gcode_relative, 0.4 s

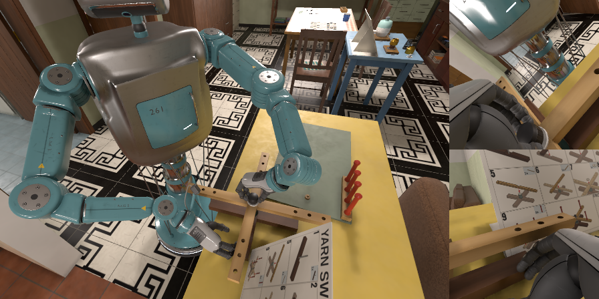R 519 -43 30, 12 68 -72, 99 -17 1, 39, tips 15 20 124, 21 74 125, 4 74 125. L 492 72 108, -1 -1 -100, 88 47 -1, 23, tips 16 -28 124, 21 -66 125, 4 -66 125. Base. Camera 759 -207 678, -60 41 -69, 59 81 -4

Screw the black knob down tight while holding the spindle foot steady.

T1 G91 G1 X0.0 Y0.0 Z0.0 A0.0 B0.0 C0.0 S38.7
T2 G91 G1 X-0.3 Y-0.2 Z0.8 A-0.1 B-0.2 C-5.7 S8.0
T2 M100 (thumb) -1.3 7.1 2.7
T2 M100 (index) 0.4 -4.2 1.5
T2 M100 (middle) 0.2 -1.9 1.5
